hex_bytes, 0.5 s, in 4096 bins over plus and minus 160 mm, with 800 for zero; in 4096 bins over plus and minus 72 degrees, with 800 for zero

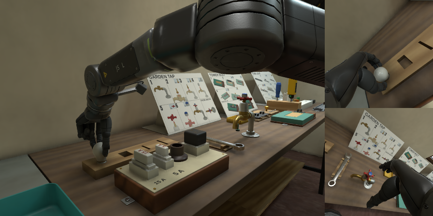R 357 -23 759, 0 100 0, -51 0 86, 96, tips 15 -12 123, 21 106 124, 4 106 125, -13 107 122, -28 104 102. L -175 209 561, 0 100 0, 59 0 -81, 47, tips 15 -16 124, 24 -78 126, 7 -77 126, -10 -40 66, -22 -39 59. Camera 276, 0 17 99, 100 1 0

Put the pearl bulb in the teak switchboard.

800800800800800800000800800800800800800800800800800800800800800800801800800800800800C038017CE7F57F483C7F58008377F6800800800800800800
